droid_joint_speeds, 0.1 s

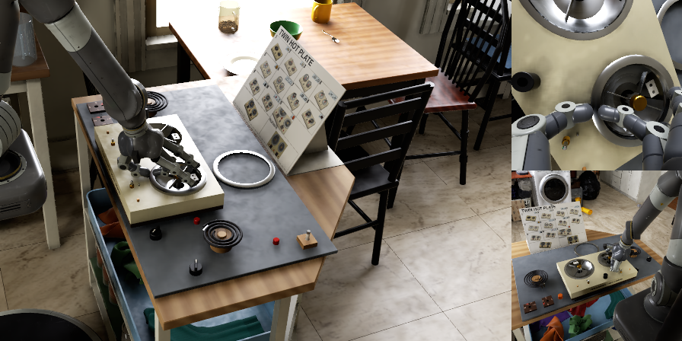R joints 36 7 25 144 21 19 -10, 441 -29 943, 28 13 -95, 83 -53 17, 6, tips 0 -17 158, 30 111 167, 0 12 160, -30 111 168. Torso joints 764. Base. Camera -41 -1405 2050, 40 70 -59, 89 -45 8

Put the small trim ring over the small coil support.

[0.00, 0.00, 0.00, 0.00, 0.00, 0.00, 0.00, 0.97, 0.000, -0.012, 0.001, 0.000, 0.022, -0.013, 0.000, 0.000, 0.000, 0.000, 0.026, -0.013, 0.000, 0.000, 0.000, 0.00]
